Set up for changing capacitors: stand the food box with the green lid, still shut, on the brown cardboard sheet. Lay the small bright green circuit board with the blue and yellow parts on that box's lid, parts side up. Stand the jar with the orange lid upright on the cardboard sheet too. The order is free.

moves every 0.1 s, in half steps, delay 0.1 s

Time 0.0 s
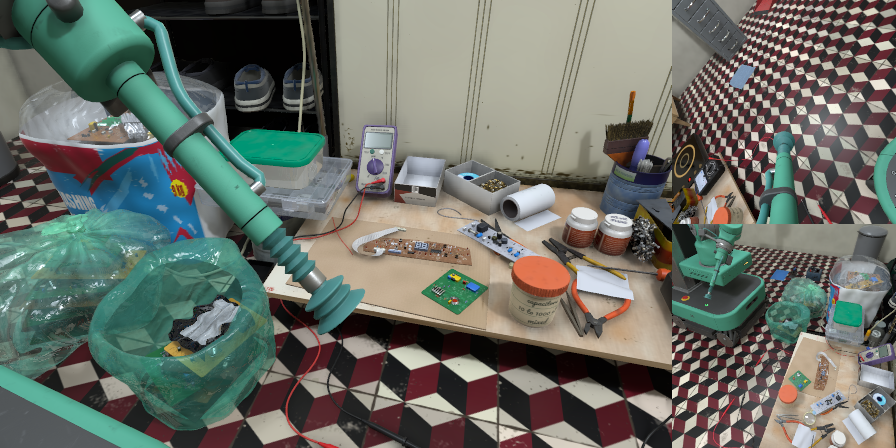C533 R503543289564569466427540444040e416410275

hold
R498500510500496500500
R493502528500492500500
R489506554500484500500
R484508578500478498500
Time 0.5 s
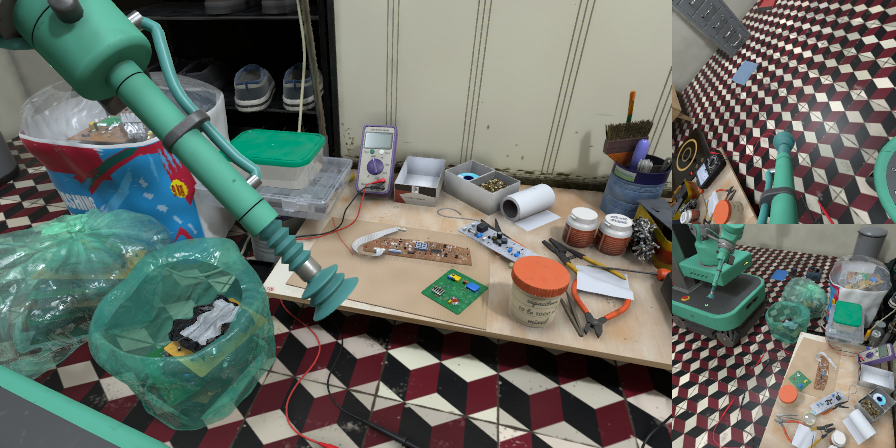C533 R502543293565569469430540441040e416410276

R480510594500472496500
R478512600498470496500
R478512602500470496500
R478512602500470498500
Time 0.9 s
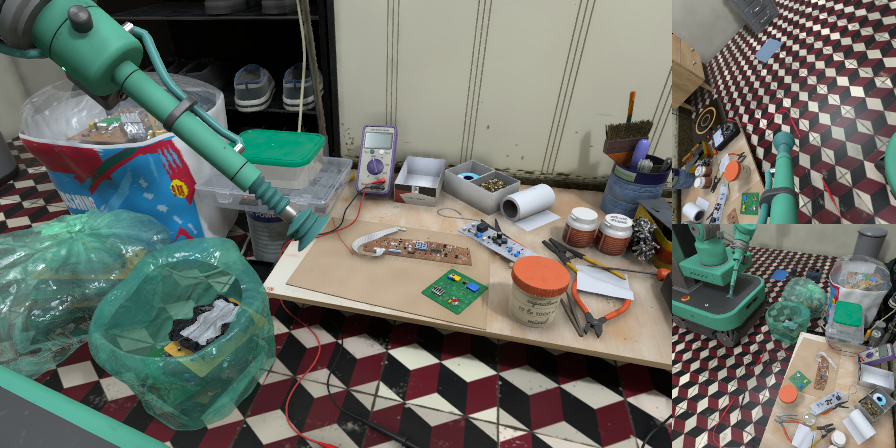C533 R498545313572567482444541428040e417412282

R478510604500470496500
R478510604500472496500
R478512602502474496500
R478510602502474496500
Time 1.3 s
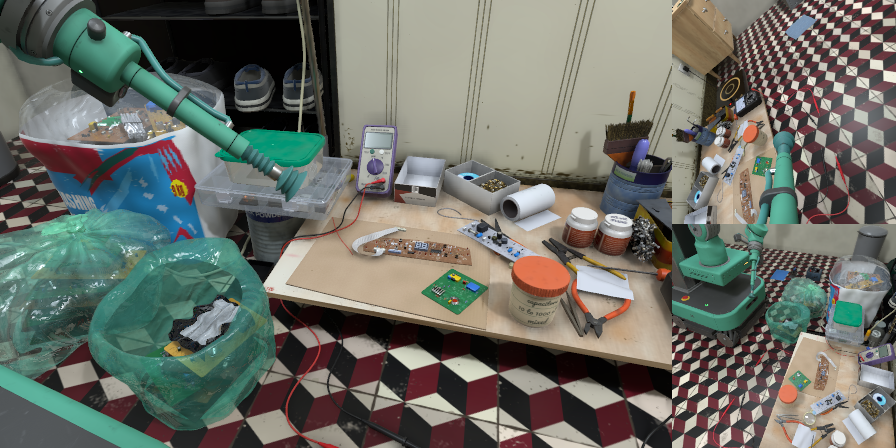C533 R494548333576564495460541418040e417416291

R476512602502476496500
R478510604502476498500
R478510602502478500500
R478510602502480500500
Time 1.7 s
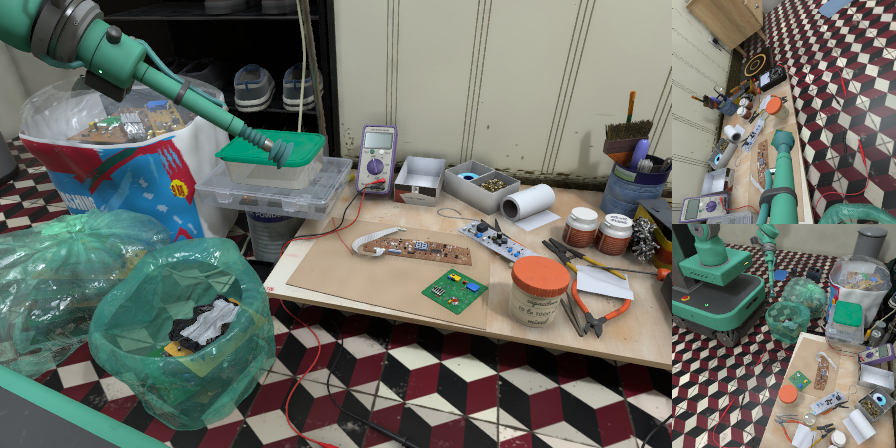C533 R488551358578562510478543412040e417420301

R478512604502482506500
R478512602502486516500
R478510598500492524500
R480510592497496530500
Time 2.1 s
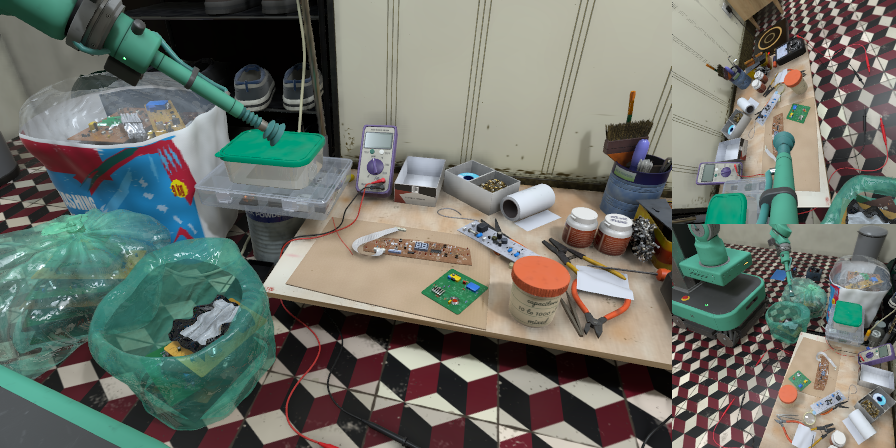C533 R483554380572567518484542411040e417423310

R482512588497498532500
R484512582499500530500
R484510578497500530500
R482510576497500530500
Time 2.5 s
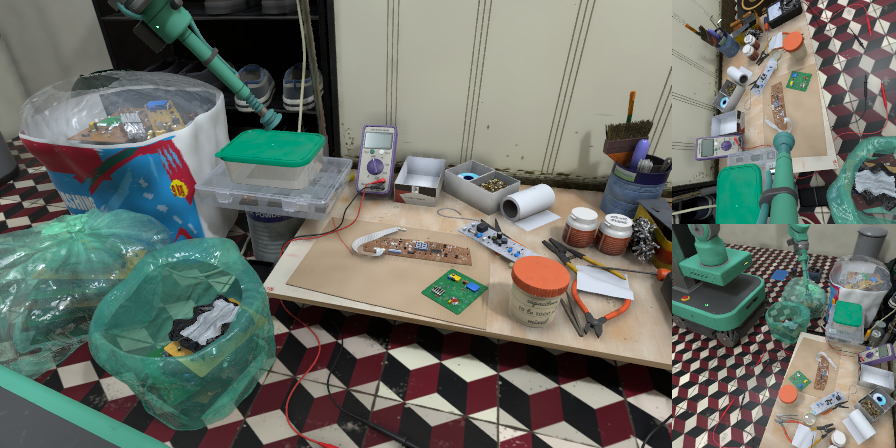C533 R479556397557580517476536410040e421424320

R482514576497502530500
R482516576495502530500
R482516578493502530500
R482518578493502530500
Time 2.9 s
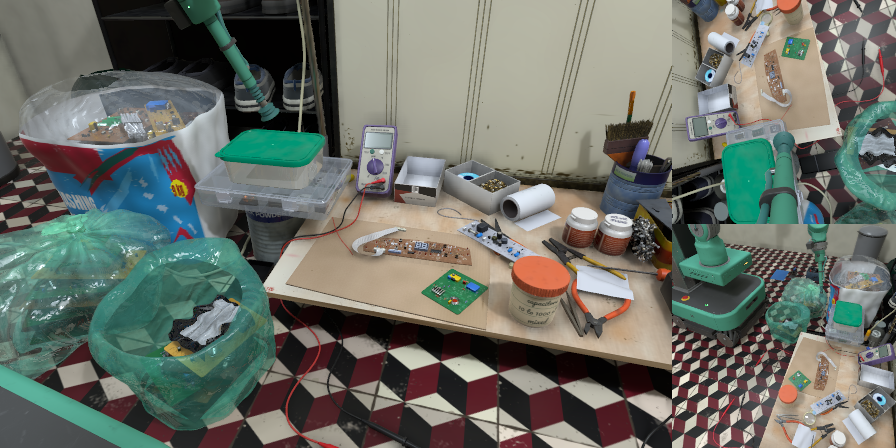C533 R475560416536592513467525409040e426429331

R482520574495502528500
R485520568495504526500
R485518562496504524500
R487520556498502520500
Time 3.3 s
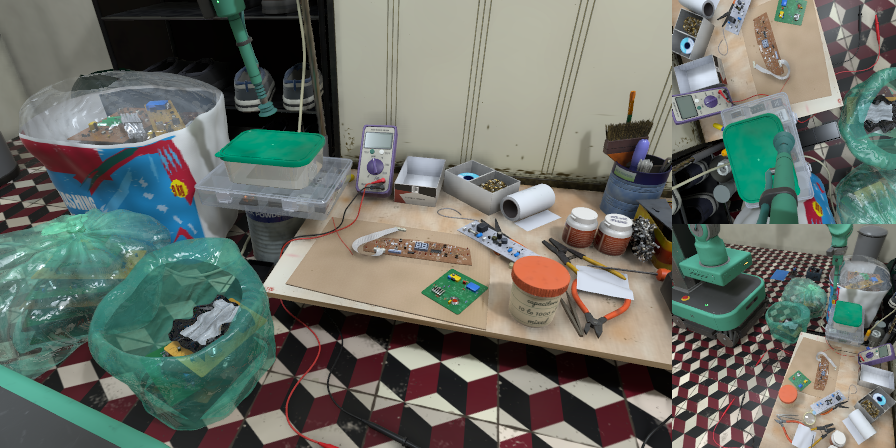C533 R472564430519598507461514409040e432443344

R491520552498500516500
R491522548498500514500
R489522546498502512500
R491528544500500508500
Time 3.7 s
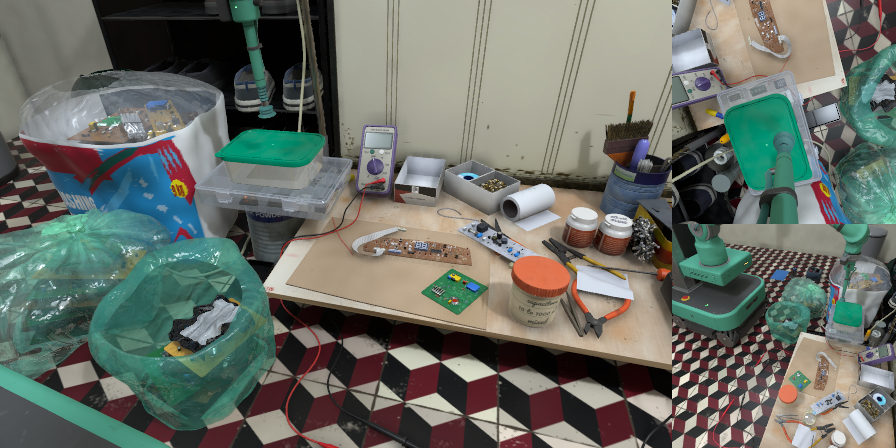C533 R469570443505600503459505409040e437459353

R491534540500498506500
R493534538
R495534530
R496536520
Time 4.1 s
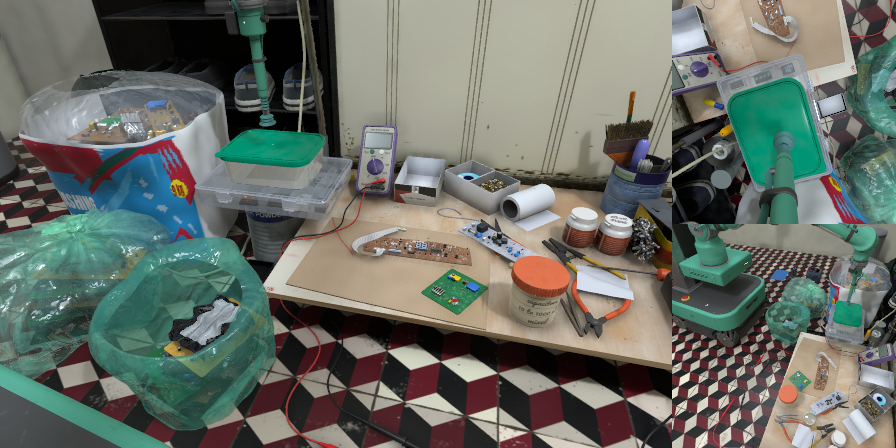C533 R467576451501600502459502409040e438477360

R500524510502498500500
R500510502
hold
hold
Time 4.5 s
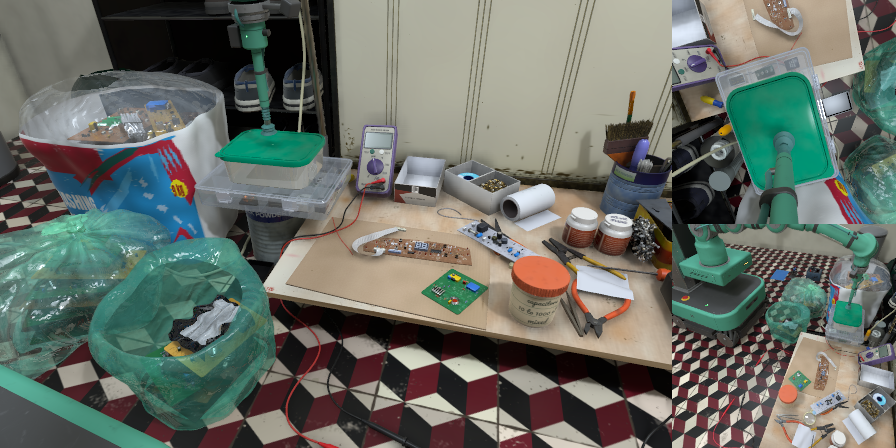C533 R467582453501600502460503409040e438485362

hold
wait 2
R500494500
hold
hold
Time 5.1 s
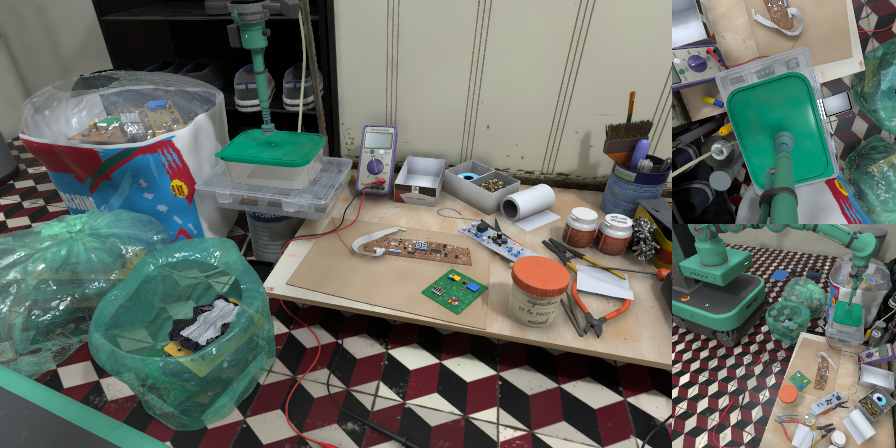C533 R467582454501600503460503409040e438485362

hold
R502510498
R502522498
R502530498
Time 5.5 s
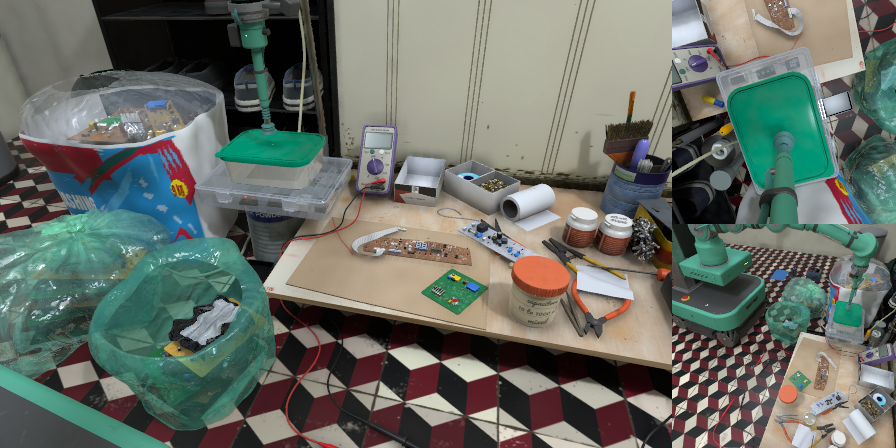C533 R467582454501600503460503408040e438485362

R502528500500500500460
R502526500
R500520500
R500508500
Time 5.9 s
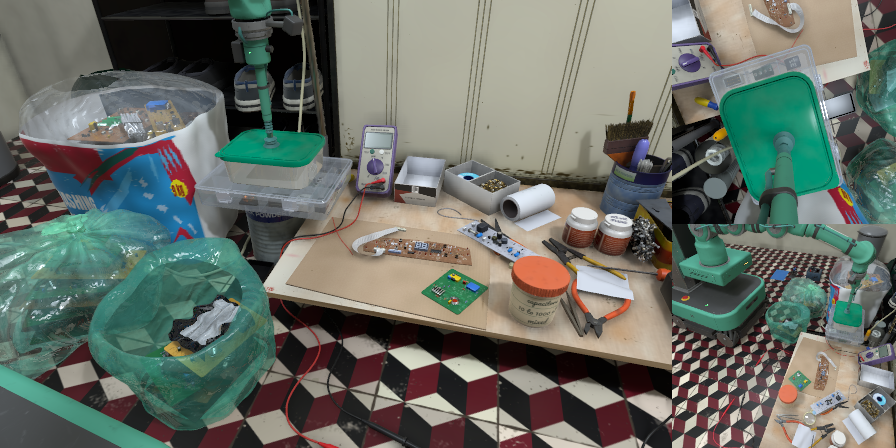C533 R467589453501600502460502408040e438491362

hold
hold
hold
hold
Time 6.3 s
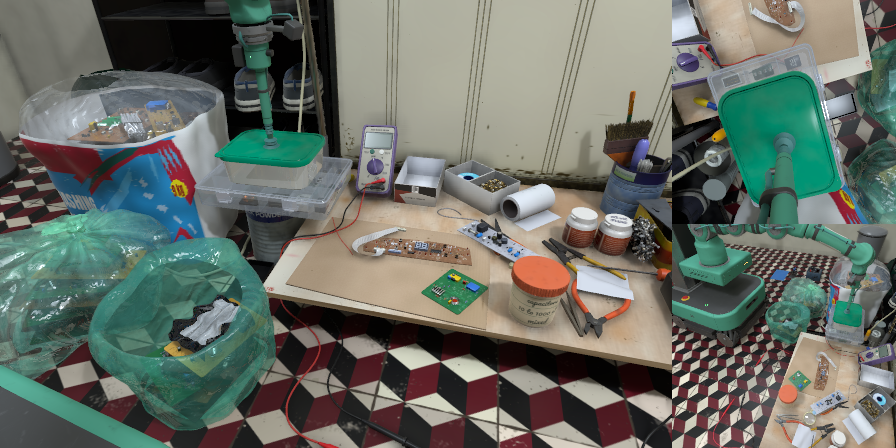C533 R467590453501600502460503408000e438492362

R500502500
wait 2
R500488502
R500474500
R502460502
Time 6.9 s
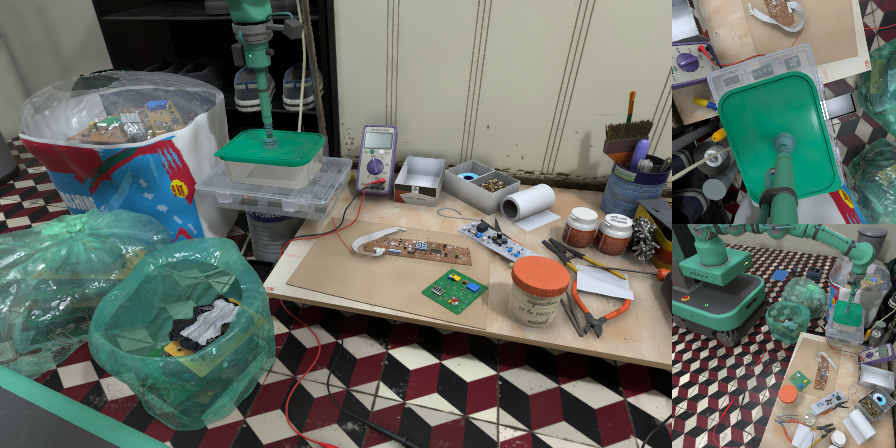C533 R467589453501600502460502408000e438491362

R502460502
R500474500
hold
hold
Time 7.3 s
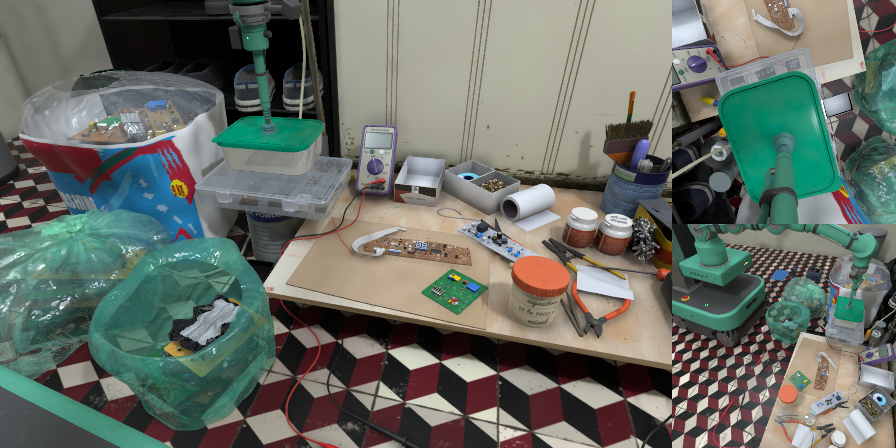C533 R467583454501600503460503408000e438487362

hold
hold
R510500486
R521500468
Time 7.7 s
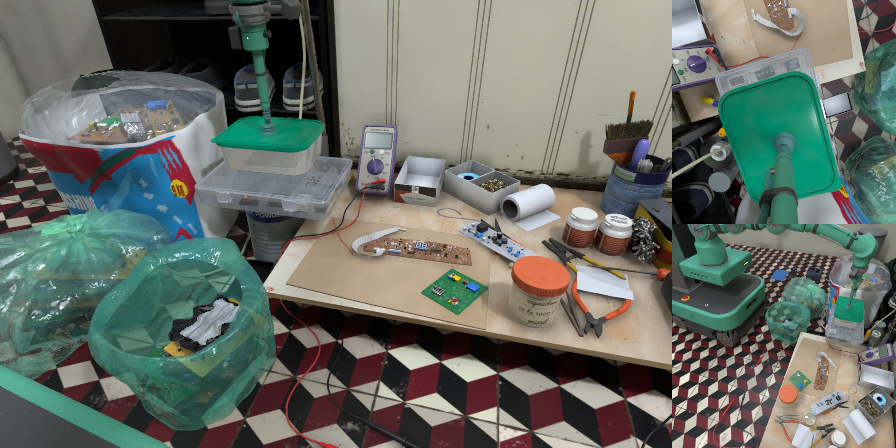C533 R467583453501600502460502408000e438487362

R533498451502502500500
R539498435
R546500423500504500500
R552500415498504500500
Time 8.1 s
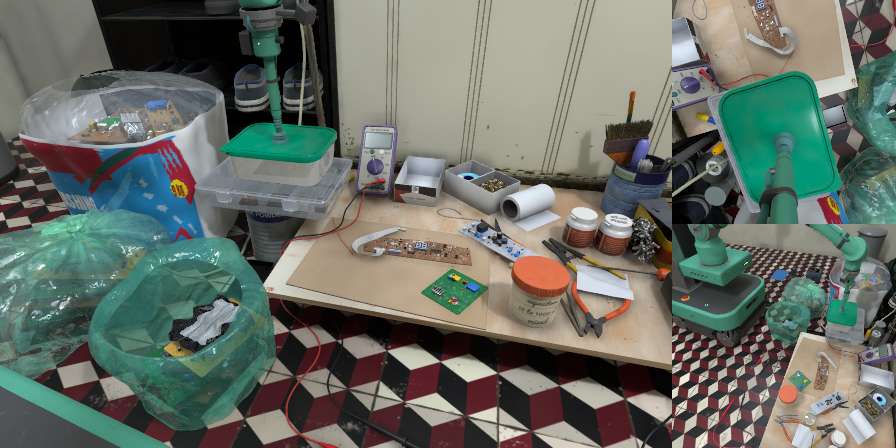C533 R475583441501600504459504409000e442472357

R556502411498504500500
R556500411498504500500
R554500411498504500500
R554500411498504500500
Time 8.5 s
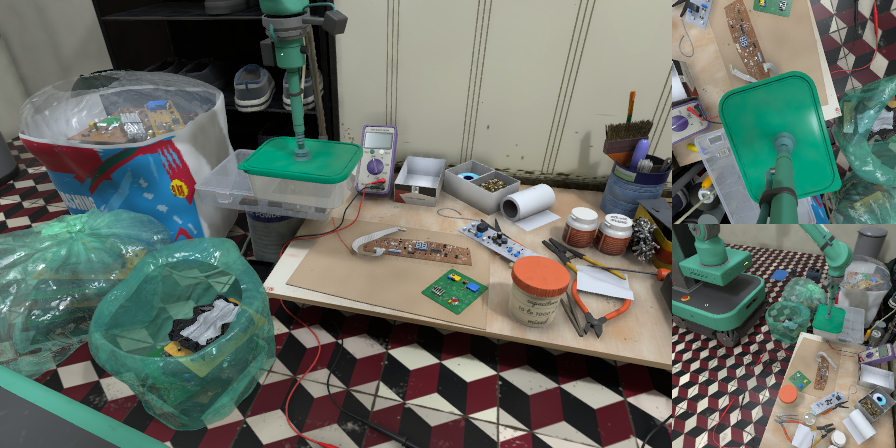C533 R485584424501600503456503410000e448459347

R554508411498504500500
R554516415
R548538425500502500500
R537564439
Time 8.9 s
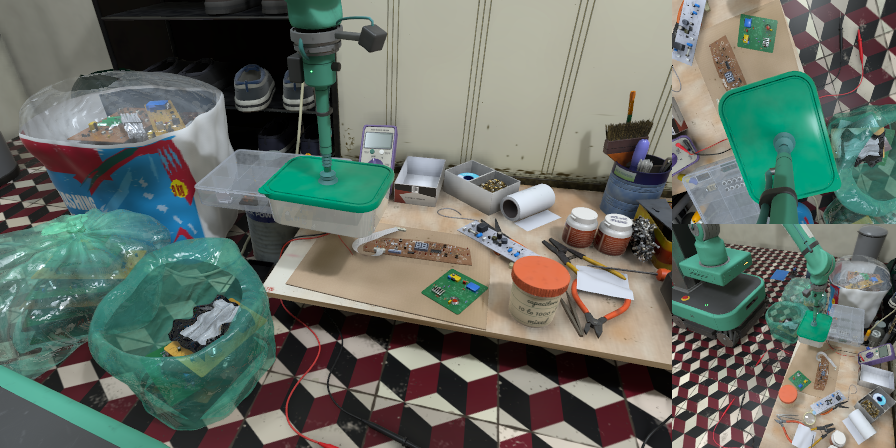C533 R498586403501600503454503411000e454452338

R525586459
R514596478
R506590492
R502574498
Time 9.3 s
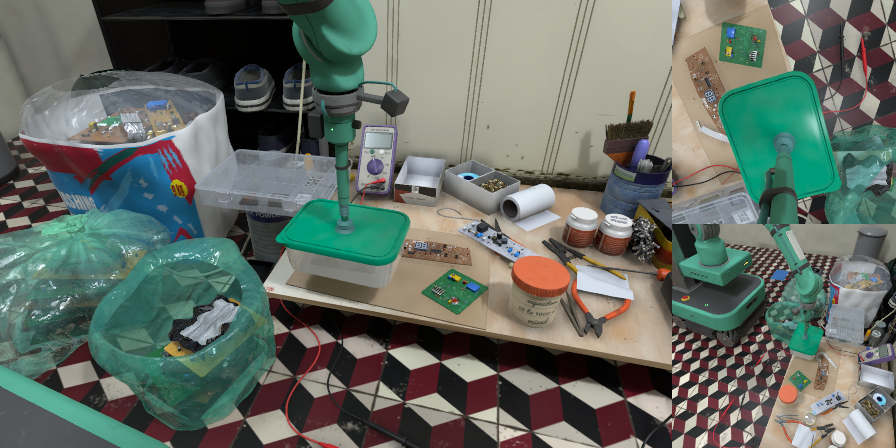C533 R503605395500600502453502412000e461460338

R500552500
R500536500500500500530
R500518502
hold
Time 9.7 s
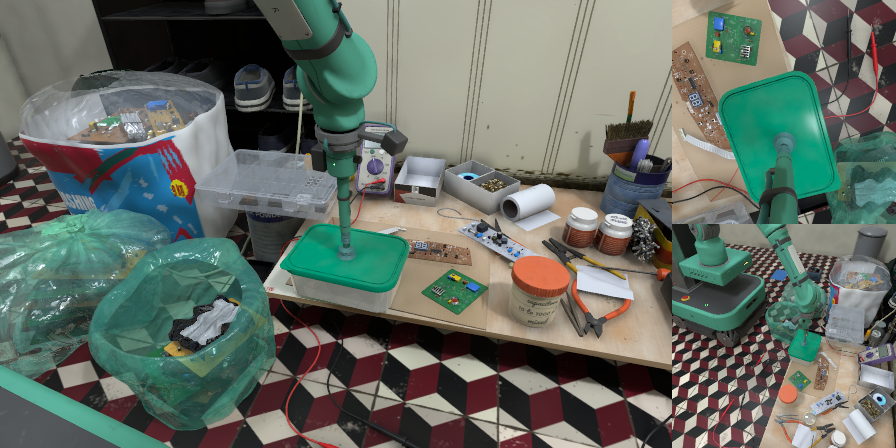C533 R503616395501600503453503412000e463469340

R498506498
hold
hold
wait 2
R498484498
